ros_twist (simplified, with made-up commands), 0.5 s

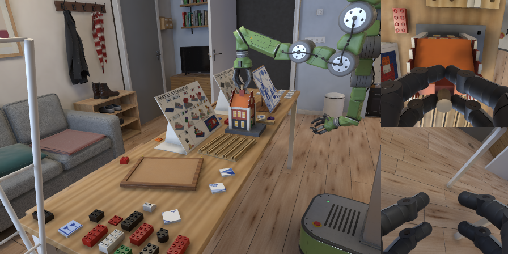R 322 -363 636, 88 -22 -42, 5 -84 55, 29, tips 18 -23 147, 18 22 147, -18 22 147, -18 -22 147. L 566 190 1007, -2 -1 -100, -99 -17 2, 0, tips 18 7 146, 18 -7 146, -18 -13 147, -18 13 147. Base. Camera -82 1417 1278, 61 -72 -34, -78 -63 -7

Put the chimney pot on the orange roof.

right_twist: {linear: {x: 0.000, y: 0.000, z: 0.000}, angular: {x: 0.00, y: 0.00, z: 0.00}}
right_gripper: {position: 0.030}
right_thumb: {thumb_x: 0.000, thumb_y: 0.000, thumb_z: 0.000}
right_index: {index_x: 0.000, index_y: 0.000, index_z: 0.000}
right_middle: {middle_x: 0.000, middle_y: 0.000, middle_z: 0.000}
right_ring: {ring_x: 0.000, ring_y: 0.000, ring_z: 0.000}
left_twist: {linear: {x: 0.000, y: 0.000, z: -0.002}, angular: {x: 0.00, y: 0.00, z: 0.00}}
left_gripper: {position: 0.026}
left_thumb: {thumb_x: 0.000, thumb_y: 0.033, thumb_z: 0.004}
left_index: {index_x: 0.000, index_y: -0.034, index_z: 0.004}
left_middle: {middle_x: 0.000, middle_y: -0.031, middle_z: 0.003}
left_ring: {ring_x: 0.000, ring_y: 0.031, ring_z: 0.003}
cmd_vel: {linear: {x: 0.000, y: 0.000}, angular: {z: 0.000}}
